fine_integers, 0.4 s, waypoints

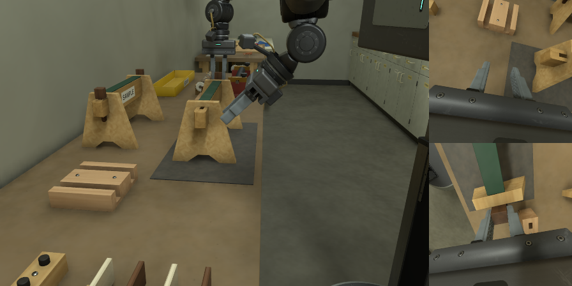R 500 -411 181, 2 6 -100, 98 -22 1, 25. L 538 95 188, 69 -17 -71, -23 -97 0, 40. Camera 642 810 395, -10 -93 -35, -99 10 0
50026,-41079,18050,-24277,-19399,-848,2475,53814,9511,18832,28034,-3303,11565,3964

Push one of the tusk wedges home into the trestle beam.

49930,-41230,17280,-24362,-19304,-806,0,53789,9505,18821,27989,-3330,11613,3964
